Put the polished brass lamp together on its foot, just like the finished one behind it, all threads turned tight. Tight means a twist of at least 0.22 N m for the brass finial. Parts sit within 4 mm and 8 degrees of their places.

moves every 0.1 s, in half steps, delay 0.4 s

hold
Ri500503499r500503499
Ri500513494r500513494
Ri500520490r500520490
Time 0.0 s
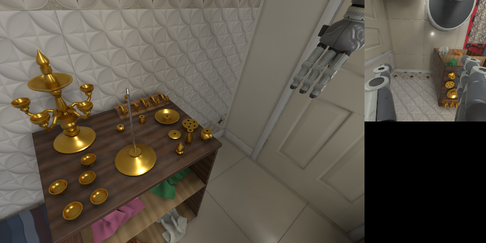C539 R616556383500600500420500440152t500408676i530590678m500590678r470590678e611422308

Ri500528483r500528483
Ri500522485r500522485
Ri500512491r500512491
Ri500506495r500506495
Ri500503497r500503497
hold
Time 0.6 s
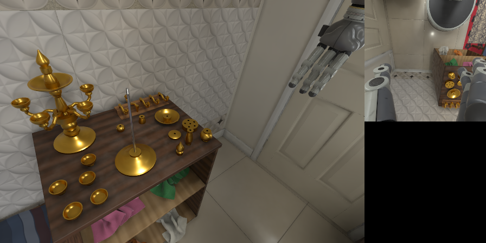C539 R616556383500600500420500440152t500407676i530615665m500590678r470615665e611422308

R500504500i500502498r500502498
R500512500i500504496r500504496e500512500
R500522500i500504496r500504496e501524498
R500532500e499534497
R500542500i500504496r500504496e499540502
R500552500e499544506
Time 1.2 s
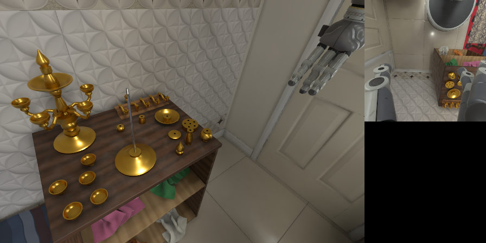C539 R616557383500600500420500440152t500407676i530622660m500590678r470622660e611423308

R500550500e500544504
R500542500e500542500
R500538500e501540498
R500538500e501540498
R500542500e500540500
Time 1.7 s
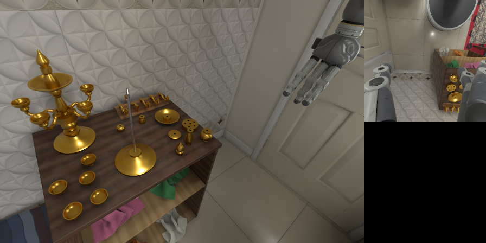C539 R616567383500600500420500440152t500407676i530622660m500590678r470622660e611432309

R500540500e500540500
R500538500e500540500
R500540500e500540500
R500538500e501540498
R500540500e501540498
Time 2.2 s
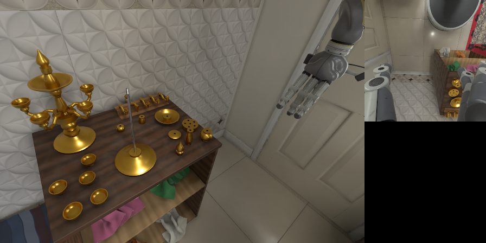C539 R616579383500600500420500440152t500407676i530622660m500590678r470622660e611443309

R500540500e500540500
R500540500e500540500
R500538500e499540497
R500540500e500542500
R500540500e500540500
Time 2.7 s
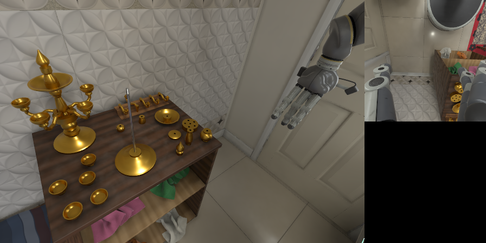C539 R616590383500600500420500440152t500407676i530622660m500590678r470622660e611455309

R500534500e500538496
R500522500e500530491
hold
hold
hold
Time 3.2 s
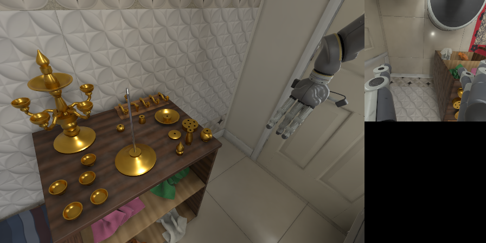C539 R616601383500600500420500440152t500407676i530622660m500590678r470622660e611466309

hold
hold
hold
B507500500
B522500501
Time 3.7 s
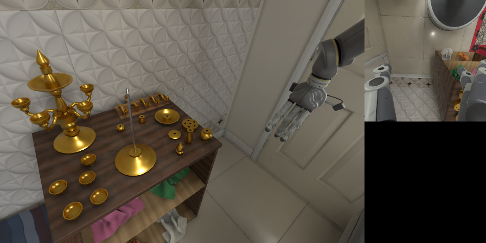C539 R616604383500600500420500440152t500407676i530622660m500590678r470622660e612470308

B537500502
B546500502
B548500502
R501500498 B543500502
B531500501
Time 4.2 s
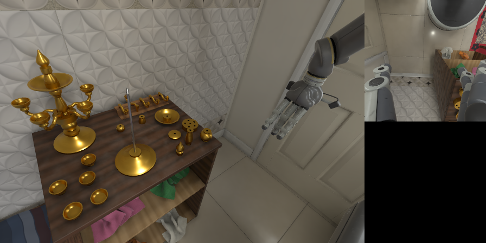C539 R612603387500600501420500440152t500407676i530622660m500590678r470622660e609470311

B516500500
B511500500
B521500499
B537500497
B547500497
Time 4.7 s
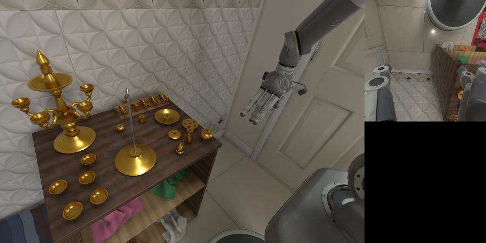C539 R598604405500600500420500439152t500407676i530622660m500590678r470622660e595470330

B548500497
B542500497
B530500498
B514500499
hold
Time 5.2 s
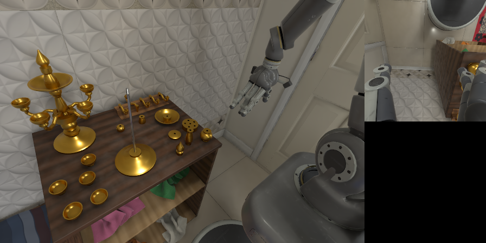C539 R588604419500600500420500440152t500407676i530622660m500590678r470622660e586470342

hold
hold
hold
R482490492500502500500t500507500i500503497m500493500r500503497
R463482484500506500500t500512500m500488500
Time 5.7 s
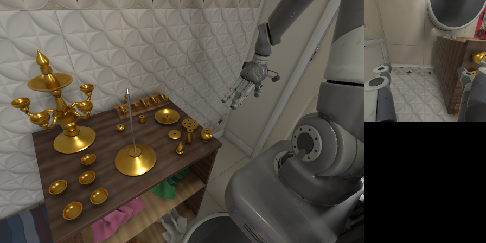C539 R583604426500600500420500440152t500407676i530622660m500590678r470622660e578470353

R447488480500508500500t500511500m500489500
R440500476500510500500t500509499m500490499
R438508475500510500500t500507499m500490499
R438510475500510500500t500507500m500489500
R440512476499512502500t500507500m500488500
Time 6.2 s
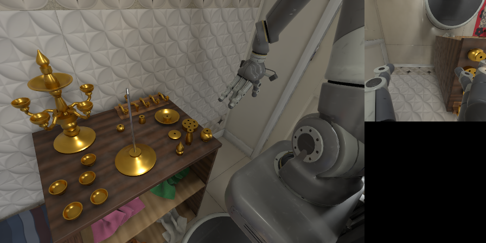C539 R578601425500600500418500443141t500416677i530621660m500580679r470621660e577468350

R442514477499512502500t500507500m500488500
R441516474499512502500t500508500m500488500
R438516475500512500500t500508500m500488500
R440518476500512500500t500508499m500488500
R443520475499512502500t500509500m500489500
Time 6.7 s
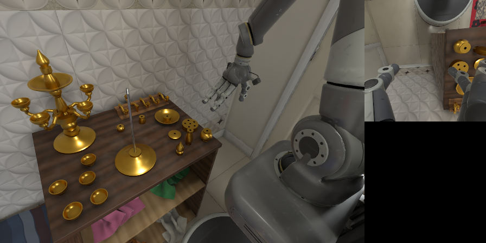C539 R561604418500600500412500452114t500427676i530621660m500564678r470621660e572467347

R443518475499512502500t500509500m500495500
R440518476500514500500t500510500m500496500
R440520476500514500500t500510500
R442522477499512502500t500510500
R442522477501512503500t500499500
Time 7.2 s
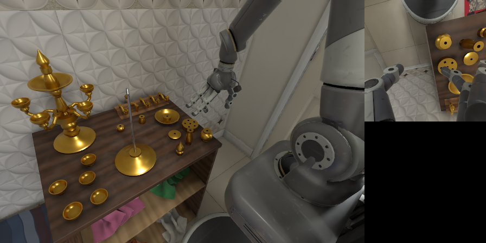C539 R545609411500600500407499463085t500438676i530621660m500547678r470621660e566468346

R442522477501512503500t500504500i500502498m500490499r500502498
R442522477499512502500i500504497m500499500r500504497
R444524478500512500500t500505500m500502500
R444526478500512500500t500500499m500504501
R444526478501510503500t500503500m500503500
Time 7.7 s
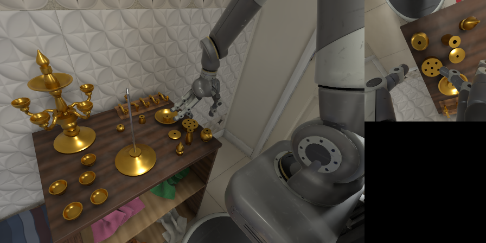C539 R528615405499600500403499475073t500448676i530621660m500544678r470621660e558470348

R445528479501510503500m500501500
R447528480500508500500
R452530483500508500500
R462530486
R479518493501502503500
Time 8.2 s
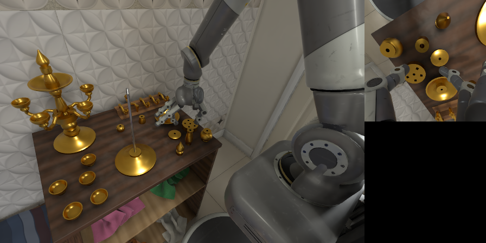C539 R512622399499600500401499486069t500452676i530624657m500544678r470624657e549474349

hold
hold
hold
R500518500
R500534500
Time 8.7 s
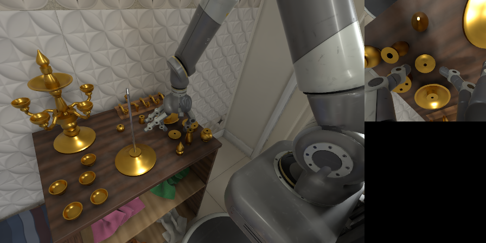C539 R503629395499600500400499491067t500454676i530625657m500544678r470625657e540479351

R500534500
R500524500
R501516498
R500512500e490508501
hold
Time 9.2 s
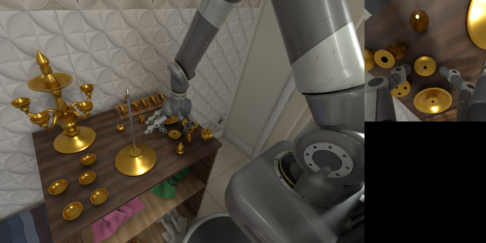C539 R503633395498600500400498491067t500454676i530625657m500544678r470625657e539480353

R500504500500500500500
hold
hold
R500502500
R500500500t500504500m500496500
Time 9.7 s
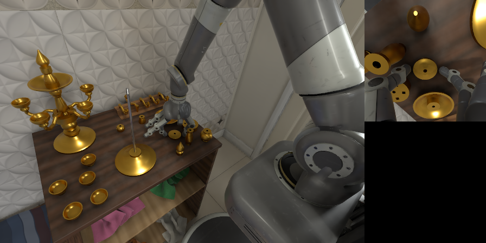C539 R503636395499600500400499491067t500454676i530625657m500544678r470625657e536483355

Rt500505500m500495500
Rt500505500m500495500
Rt500505500m500495500
Rt500505500m500495500
Rt500505500m500495500
R500500500t500505500m500499500
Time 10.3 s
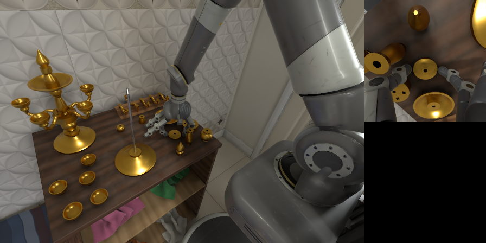C539 R503636395499600500400499491061t500456676i530625657m500541678r470625657e536483355

Rt500506500
Rt500504499m500493499
Rt500512497i500495504m500479494r500495504
Rt500520494i500493506m500466489r500493506
Rt500523493i500493506m500464487r500493506
Rt500524493i500492506m500464487r500492506
Rt500524493i500492506r500492506
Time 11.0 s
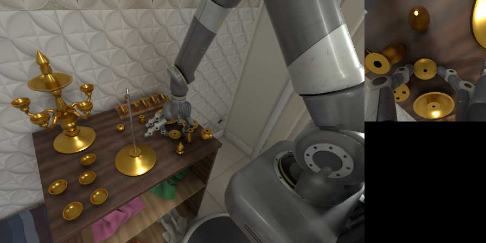C539 R503636395499600500400499491052t500462676i530625657m500537678r470625657e536483355

Ri500492506r500492506
Ri500492505r500492505
Ri500492505r500492505
Ri500493504r500493504
Ri500492504r500492504
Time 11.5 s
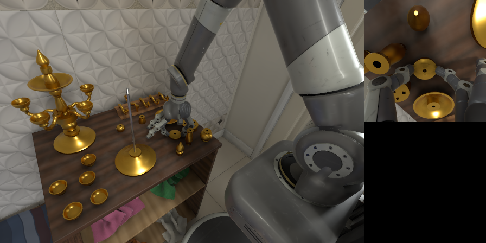C539 R503636395499600500400499491048t500462676i530614666m500533678r470614666e536483355

hold
Ri500494503r500494503
Ri500495502r500495502
hold
hold
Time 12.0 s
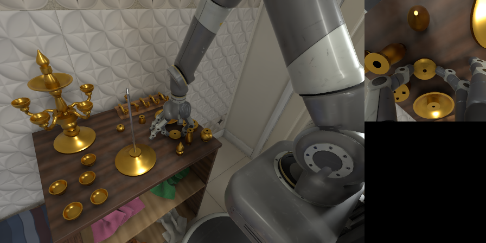C539 R503636395499600500400499491048t500462676i530603673m500533678r470603673e536483355

R503492502500504500500
R511482504500510500500
R526464510500522500500
R542450514500536500500
R556444518500548500500
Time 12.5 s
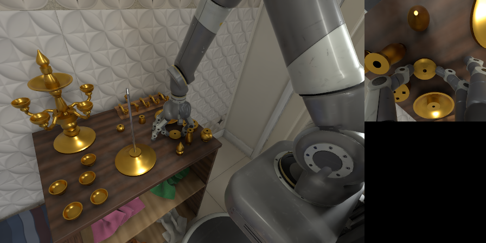C539 R503636395499600500400499492048t500462676i530595676m500533678r470595676e536483355

R565446515498556499500
R566450509498560499500
R569456500499560497500
R578468484499558497500
R579482473499556497500
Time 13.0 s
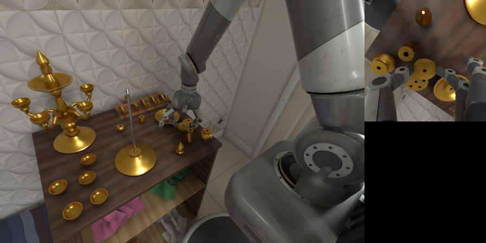C539 R513624399498600501403498523048t500462676i530595676m500533678r470595676e543476349

R566502473499546497500
R544518479501530498500
R520516488500514500500
hold
hold
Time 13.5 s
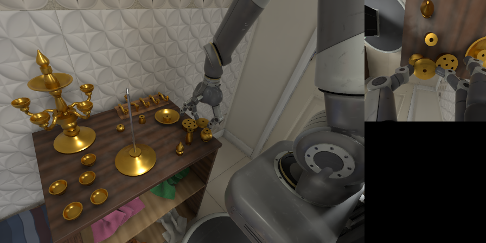C539 R534616395499600501430499571048t500462676i530595676m500533678r470595676e553468340

R500500500
R500502500499500497500
R500508500
R500514500
R500516500
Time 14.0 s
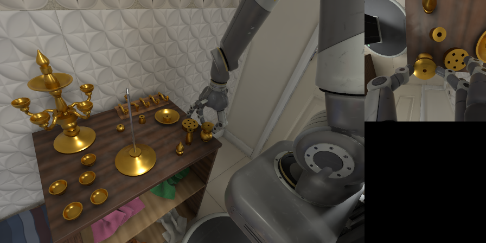C539 R538619393499600501437499578048t500462676i530595676m500533678r470595676e554468339

R500512500502500501500
R500506500
hold
hold
Rt500512497m500481495
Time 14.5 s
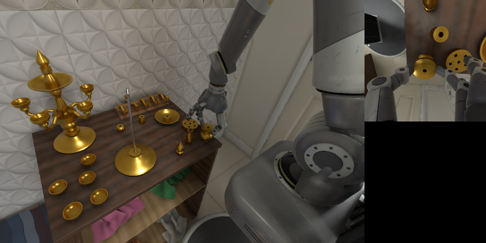C539 R538622393501600500437500578048t500462676i530595676m500533678r470595676e552469341

Rt500501500m500499500
Rt500498500m500501500
Rt500497500m500502500
Rt500496500m500503500
Rt500493500i500508496m500508500r500508496
Ri500516491r500516491
Rt500497500i500517491m500505500r500517491
Rt500499500i500516490r500516490
Ri500513491r500513491
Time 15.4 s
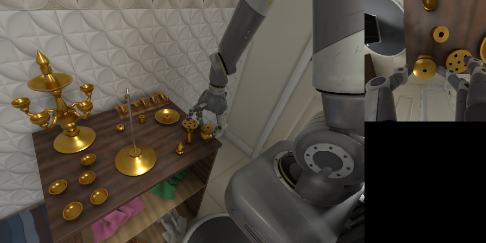C539 R538622393500600501437499578055t500459676i530595676m500537678r470595676e552469342

Ri500511491r500511491
hold
Ri500504496
Rr500502498
R501502498502500497500
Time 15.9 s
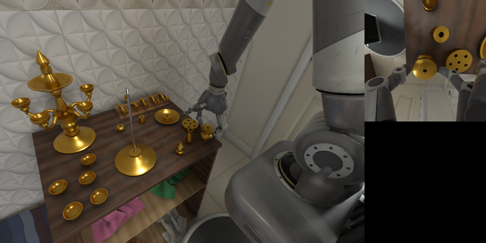C539 R538622393500600501437499578065t500455676i530619662m500543678r470619662e552469342

R499502497509500489500
R497502496514500483500
R496502495518500480500
R496504495520500477500e443510459
R495504497521500475500
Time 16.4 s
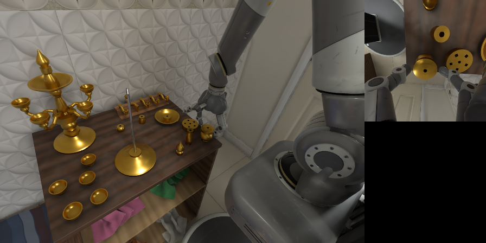C539 R538623393502600502437500578065t500455676i530624657m500543678r470624657e551470341

R495504497521500475500e430522449
R496504495522500478500
R497504496521500479500
R497502498517498482500
R496502500512498486500
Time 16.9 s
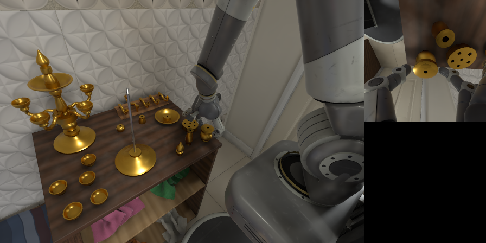C539 R537623392522596519438499578065t500455676i530624657m500543678r470624657e538472332

hold
R500500500
hold
hold
hold
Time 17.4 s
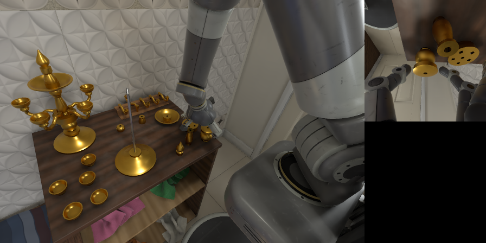C539 R537624392536588532437498578065t500455676i530624657m500543678r470624657e522479319

R502500501t500504500m500496500
Rt500505500m500495500
Rt500505500m500495500
Rt500505500m500495500
Rt500505500m500495500
Rt500505500m500495500
